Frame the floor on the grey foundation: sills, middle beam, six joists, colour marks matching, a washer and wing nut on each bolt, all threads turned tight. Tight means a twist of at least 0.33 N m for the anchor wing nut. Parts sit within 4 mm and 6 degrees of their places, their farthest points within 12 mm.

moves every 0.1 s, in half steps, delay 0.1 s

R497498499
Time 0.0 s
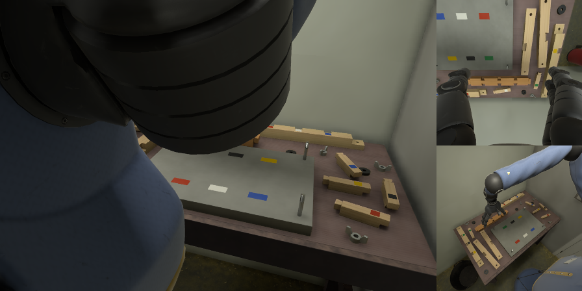C527 R461540478499600500406499534152t500408677i515590678m485590678e546429412

B500504501
B498513503
B496526506
B494539509
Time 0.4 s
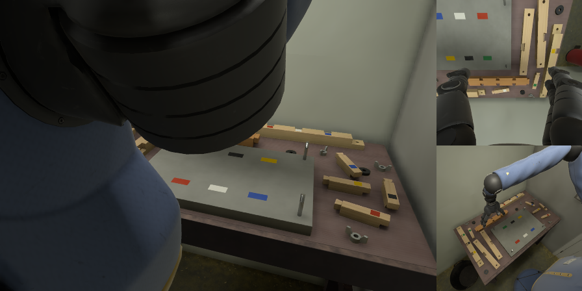C527 R458541479499600500406499534152t500408677i515590678m485590678e543429413

B493550512
B492559514
B491564515
B491565516
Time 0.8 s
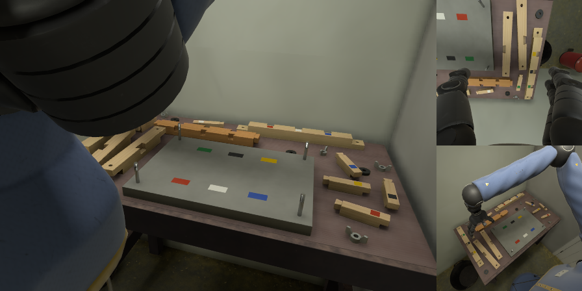C527 R429541484499600500405499530152t500408677i515590678m485590678e519429421

B491563516
B492558514
B493551512
B494541510
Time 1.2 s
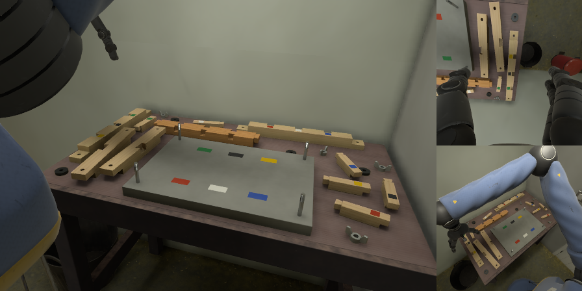C527 R397541489500600500404499526152t500408677i515590678m485590678e490429429

B496529507
B498515504
hold
hold
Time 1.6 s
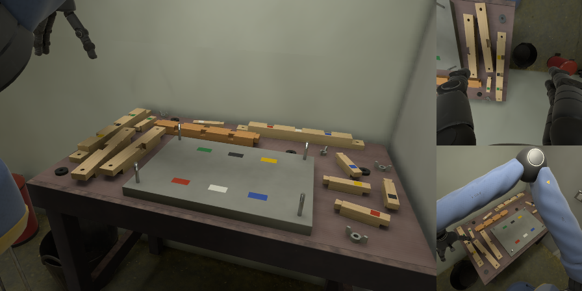C527 R383541491500600500403500525152t500408677i515590678m485590678e475429433

hold
hold
hold
hold
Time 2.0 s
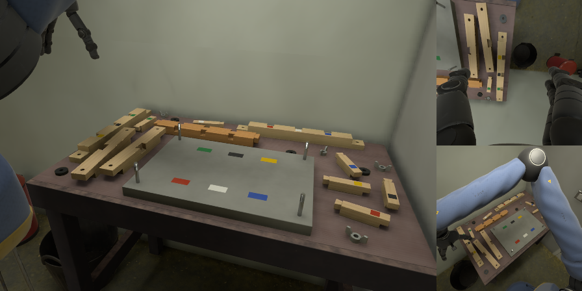C527 R384540490499600500403499525152t500408677i515590678m485590678e475429433

hold
hold
E496500
E476501
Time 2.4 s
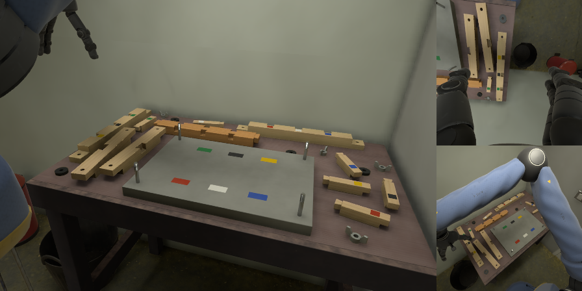C527 R384541490499600500403499525152t500408677i515590678m485590678e475429433

E446503
E417504
E405505
E416504
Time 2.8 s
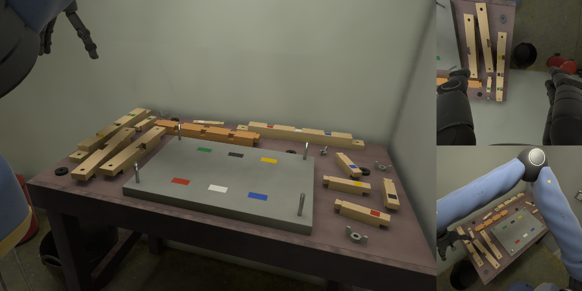C527 R384541490499600500403499525152t500408677i515590678m485590678e475429433

E445503
hold
hold
hold
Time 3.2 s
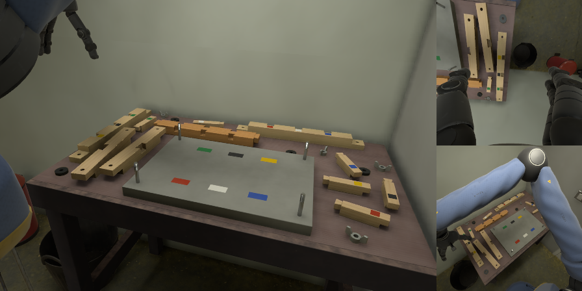C527 R384541490499600500403499525152t500408677i515590678m485590678e475429433

hold
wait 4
Re500502506
R496500499e500498508
Re500496508
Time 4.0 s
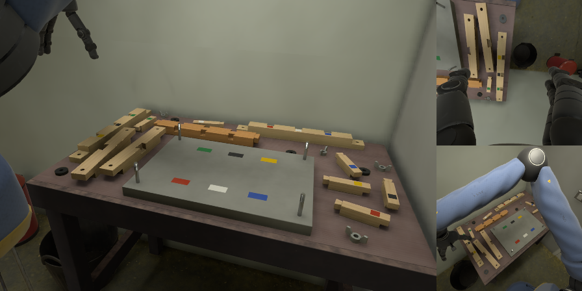C527 R384540490499600500403499525152t500408677i515590678m485590678e475429433

R497500497e502496510
Re503494511
Re502492513
Re501490514
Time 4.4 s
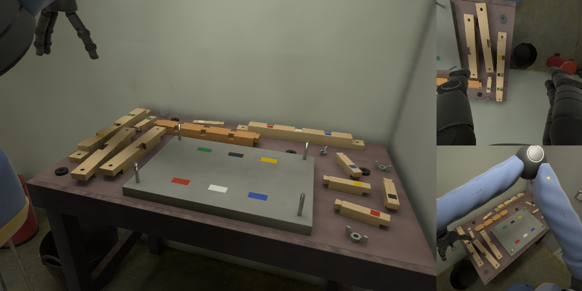C527 R384541490499600500403499525152t500408677i515590678m485590678e475427434

Re501490514
Re502488515
Re501488517
Re501486517
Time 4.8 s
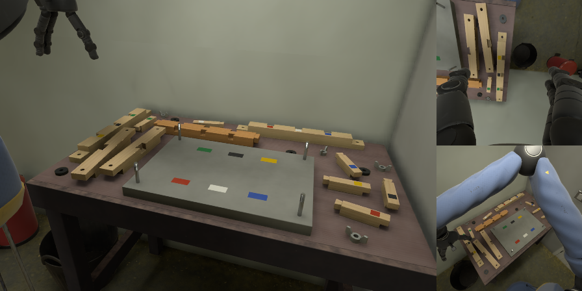C527 R384541491499600500403499525152t500408677i515590678m485590678e475424437

Re501486517
Re501486517
Re501486517
Re501488517
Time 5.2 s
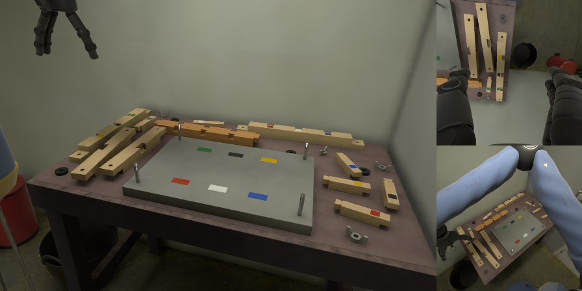C527 R384541491499600500403499525152t500408677i515590678m485590678e475420440

Re499488516
Re501488514
Re501488514
Re499488516
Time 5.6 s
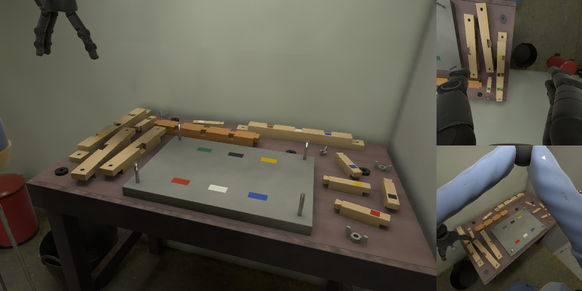C527 R384541490499600500403499525152t500408677i515590678m485590678e475417443

Re499486516
Re498486514
R497498497e499488513
Re499488513
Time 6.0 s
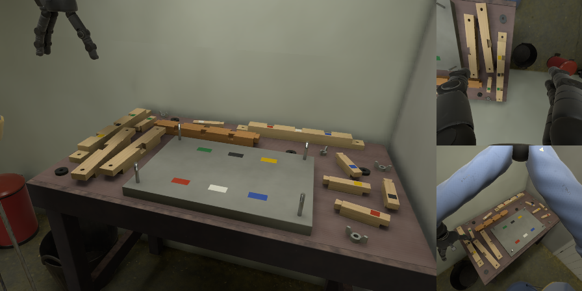C527 R384541490499600500403499525152t500408677i515590678m485590678e475413445

Re499488513
Re498490511
Re498494509
Re500496506
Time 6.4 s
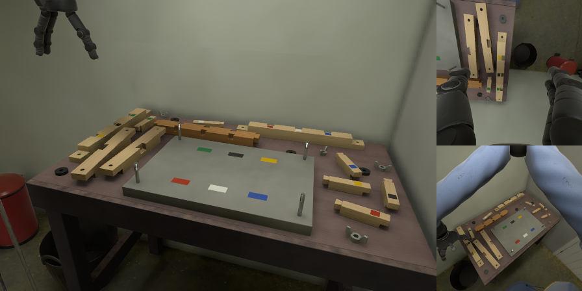C527 R384541491499600500403499525152t500408677i515590678m485590678e474410448

R497496497e500498506
hold
hold
hold
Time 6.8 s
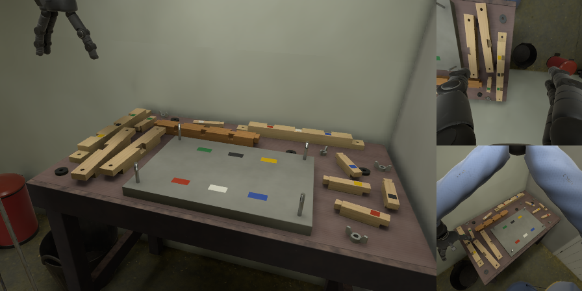C527 R384541490499600500403499525152t500408677i515590678m485590678e474409449

hold
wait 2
R500506503t500508500i500492500m500492500
R505518510t500512500i500488500m500488500
R512538519t500511500i500489500m500489500
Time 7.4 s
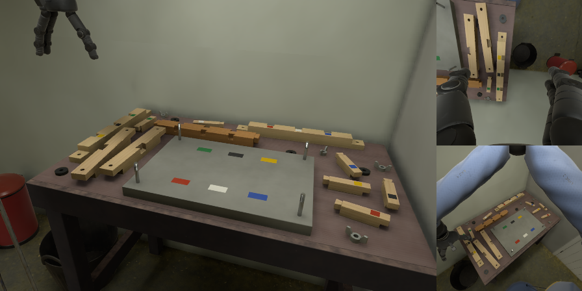C527 R384541491499600500403499525152t500410677i515588678m485588678e474409449

R520556529t500509499i500490499m500490499
R527574539t500507500i500489500m500489500e501550517
R530584544500502500500t500506500i500489500m500489500e496556519
R533590547t500506500i500488500m500488500
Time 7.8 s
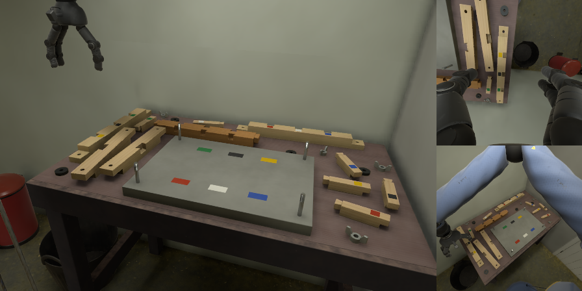C527 R388552497499600500403499525126t500424677i515573678m485573678e474417451

R532590545t500507500i500489500m500489500
R533588544t500507500i500489500m500489500
R530584541501502499500t500508500i500489500m500489500e492566514
R527582539t500508500i500488500m500488500e488562513
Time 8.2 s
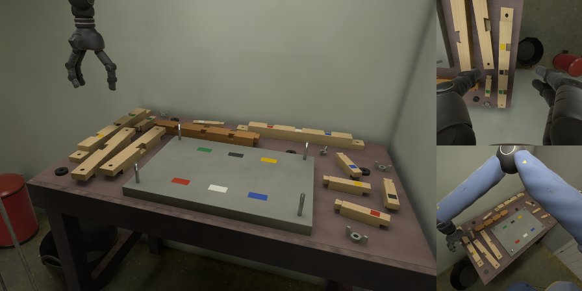C527 R396572507499600499403500526105t500432677i515559678m485559678e474430455

R524578536t500509500i500488500m500488500e486560512
R521576533t500509500i500488500m500488500e492560509
R521572527503502500500t500510500i500488500m500488500e490558507
R515562522t500509500i500495500m500495500e492552506
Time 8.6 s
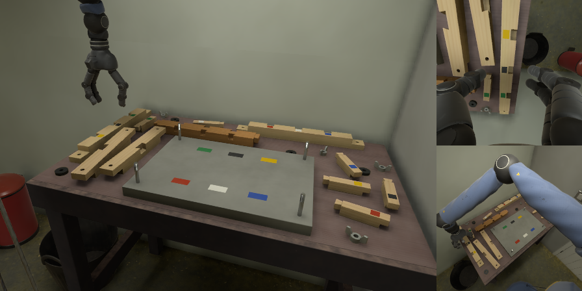C527 R401589515500600499404500526081t500442677i515545678m485545678e471442457

R511552515t500511500i500495500m500495500e489544506
R503536508t500511500
R500522503t500507500i500499500m500499500
Rt500507499i500493499m500493499
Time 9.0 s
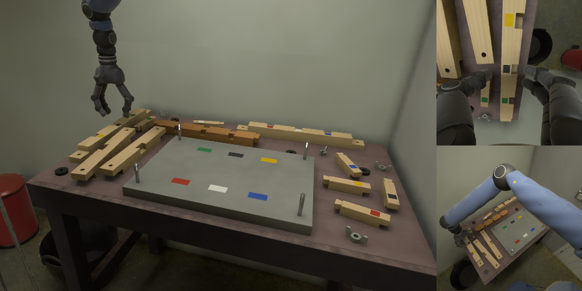C527 R404601519500600499404500527061t500455677i515538678m485538678e469450458

R499500499t500503500i500499500m500499500
Rt500508499i500494499m500494499
Rt500502500i500502500m500502500
hold
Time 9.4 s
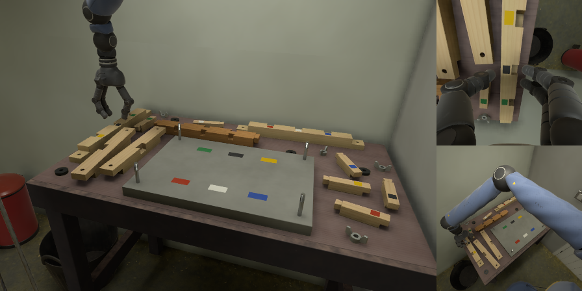C527 R404602519500600500404500527051t500461677i515535678m485535678e469452458

hold
R497496497
R494494497
hold
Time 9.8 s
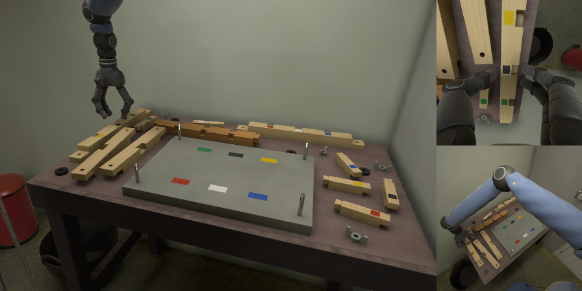C527 R404602519500600500404500527051t500462677i515536678m485536678e469452458

hold
hold
R496508499
R494520500
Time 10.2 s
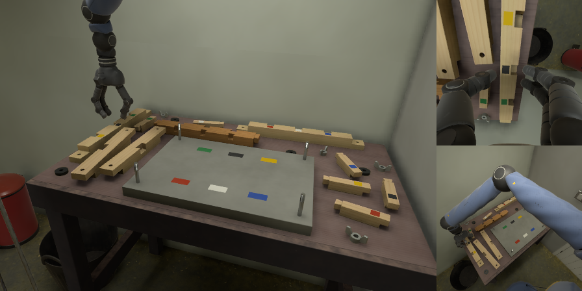C527 R404602519500600500404500527051t500462677i515536678m485536678e469452458

R493532502
R494534503
R494528500
R496516499
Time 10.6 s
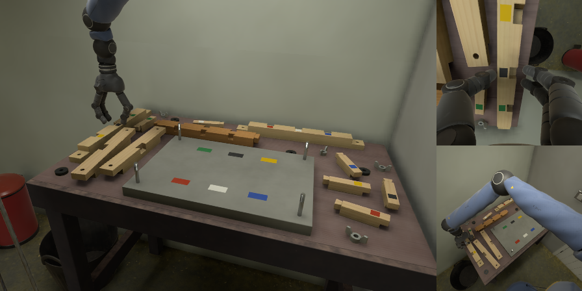C527 R403609520500600500404500527051t500462677i515536678m485536678e467457459

R496504499
R496500499
R492498500
R487498502
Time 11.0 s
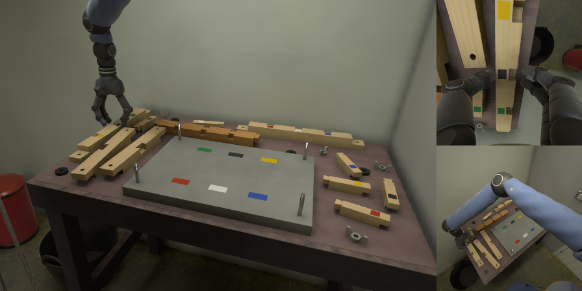C527 R403610520500600500404500527052t500462677i515536678m485536678e466459459

R485498502
R482498502
R479498502t500503500
R478500504
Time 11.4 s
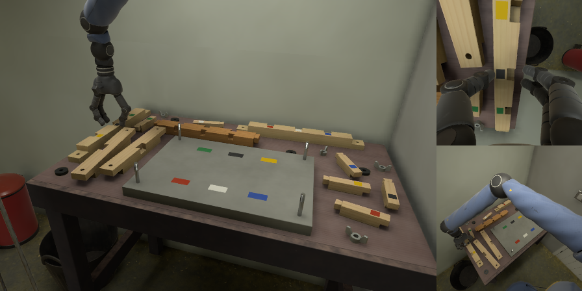C527 R400610521500600500404500527054t500459677i515536678m485536678e464459459

R479500502t500504499e475504507
R482500502t500504499e479506505
R490500499t500504499
R499502499
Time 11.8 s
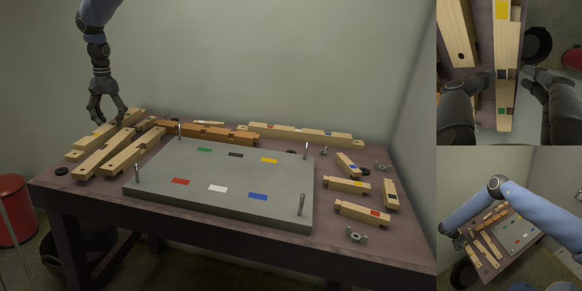C527 R397610521500600500404500527052t500461676i515536678m485536678e461459460

R503510497t500503500
R503514497
R500522497
R500528497
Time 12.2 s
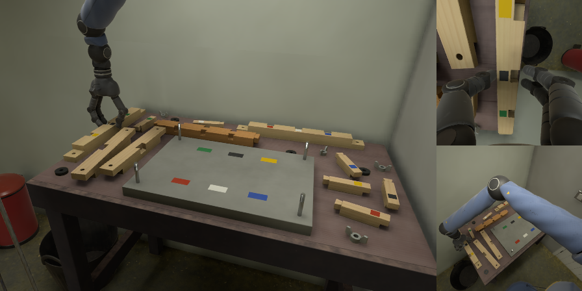C527 R398613521500600500404500527050t500464676i515536678m485536678e461461460

R499526499t500500501
R499518499t500504500i500496500m500496500e496528499
R497508497t500505500i500489500m500489500e497524500
R498504496t500501500i500494500m500494500e497516500
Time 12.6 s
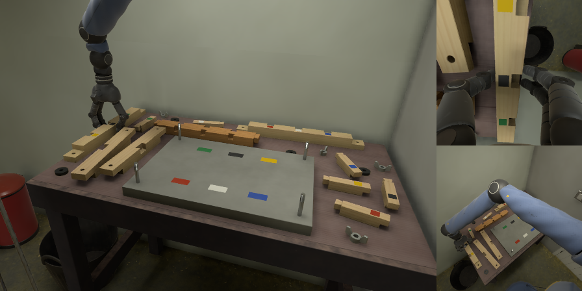C527 R398618521500600500404500527047t500465677i515535678m485535678e460465460

R499500499t500507498i500498499m500498499e497514500
Rt500518494i500492497m500491497e497514500
Rt500529489i500483494m500482494
Rt500529489i500481494m500481494
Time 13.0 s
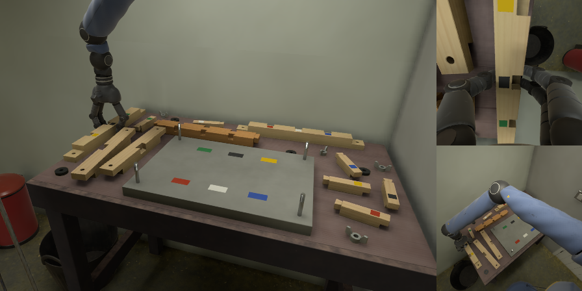C527 R398618521500600500404500527040t500468676i515531677m485531677e461467459

Rt500529489i500479493m500478493
R497486497
R499472499
R501446499
R507426495500498500500e516448501
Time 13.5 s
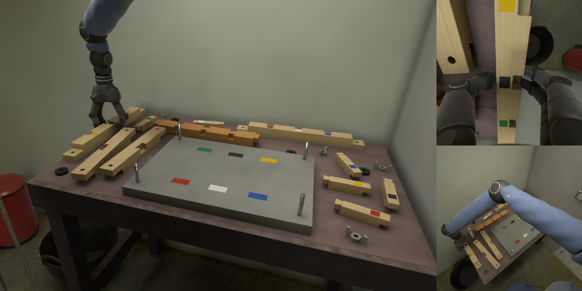C527 R398617521500600500404500527039t500469676i515531677m485531677e462466459

R522406491500492500500
R540400483499484499500
R563410476499478499500
R578426471500472500500e567432478
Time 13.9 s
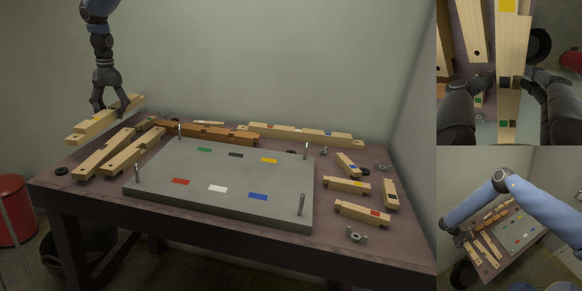C527 R403600519500600500402500522039t500469676i515531677m485531677e470452458

R592448468500466500500
R598464465499462499500e589472465
R602478463497462500500
R602488463497462500500e590506461
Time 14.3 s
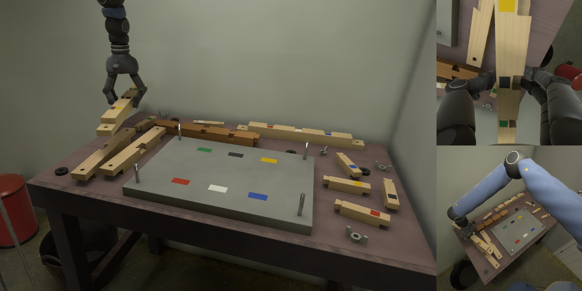C527 R421589513500600501400500499039t500469676i515531677m485531677e487440452

R602492463499462499500e592508457
R602496461500462500500e585506456
R603494462500462500500e587510450
R600494462499462499500e583510449
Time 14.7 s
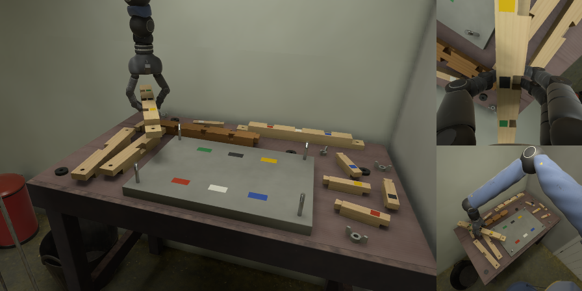C527 R443588506500600500404500471039t500469676i515531677m485531677e507439442

R600496462499464499500e580514446
R602494463500464500500e578514442
R602494461500462500500e580514437
R603494462500462500500e577518435
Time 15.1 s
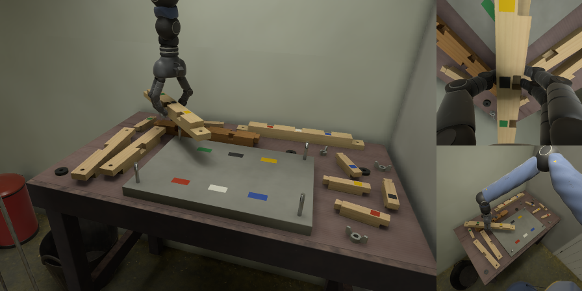C527 R465588498500600500415500447039t500469676i515531677m485531677e525441430

R600496462499462499500e570516436
R600496462499462499500e567522434
R596490466500464500500e561516434
R592496465500466500500e551506439
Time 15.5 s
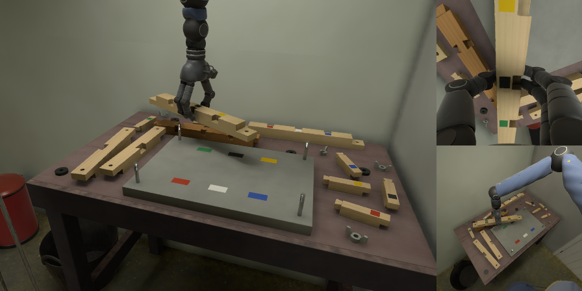C527 R487588490500600500434500425039t500469676i515531677m485531677e540444416

R586496465500466500500e546506444
R581496469500468500500e544520443
R575498472501472499500e539520446
R568504473500476497500e528514461
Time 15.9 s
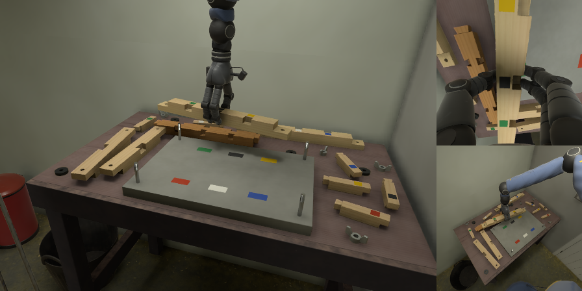C527 R505588484499600500454500411039t500469676i515531677m485531677e551445403

R559498478499478499500e521502468
R547500484500482500500e513498480
R531510485500488500500e512518481
R517502494501494499500e508518488
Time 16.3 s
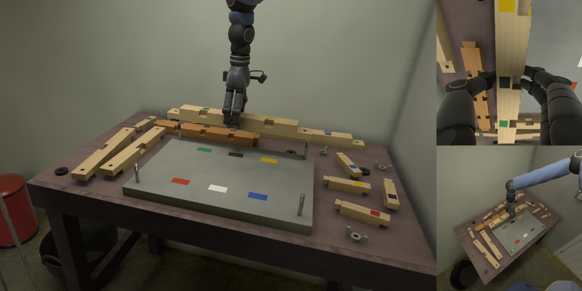C527 R519591479500600499469499405039t500469676i515531677m485531677e556447395

hold
hold
hold
R497494497
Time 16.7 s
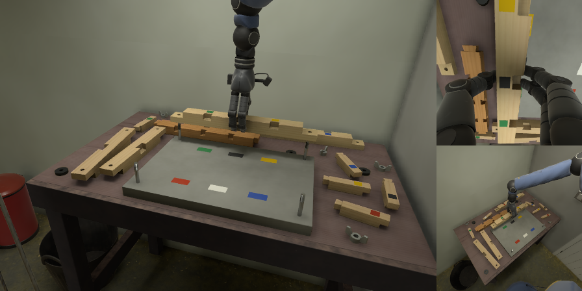C527 R521592478500600500471500404039t500469676i515531677m485531677e558448393

R499496499
R497504500
R496512502500502500500
R496510502
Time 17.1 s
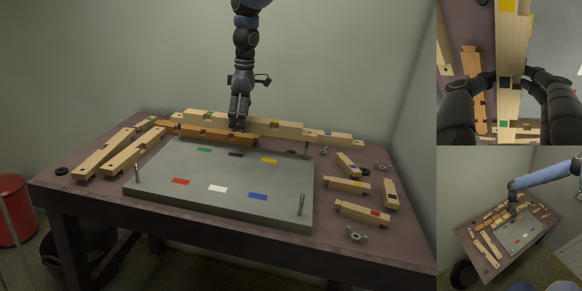C527 R521592478500600500471500404039t500469676i515531677m485531677e557449393

R497504500
R499500499501500499500
R497502497
R497502497
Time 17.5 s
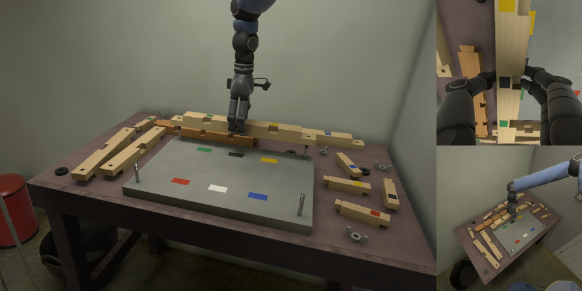C527 R521595479500600500470500405039t500469676i515531677m485531677e557451394

R499502499
hold
R497496500
R496494499
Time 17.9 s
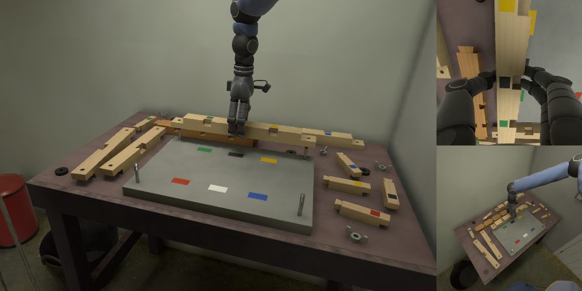C527 R521597479500600500470500405039t500469676i515531677m485531677e557452395

hold
R497494497
R499504499
R499516499
